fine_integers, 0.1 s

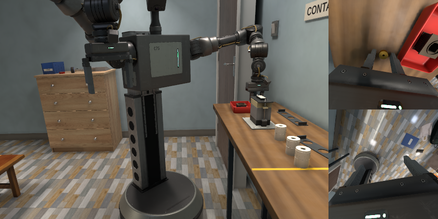R 448 -472 1064, 0 0 -100, 0 -100 0, 110. L 425 389 840, 0 0 -100, -65 -76 0, 40. Base. Camera 1037 -747 1160, -76 60 -27, 63 78 -5
44765,-47208,106427,-31409,2,6,11000,42503,38926,83981,29468,-10843,56,3984,0,0,0

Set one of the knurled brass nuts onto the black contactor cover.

44763,-47206,106425,-31409,3,4,11000,42521,38933,83956,29466,-10849,66,0,-1,-1,-1
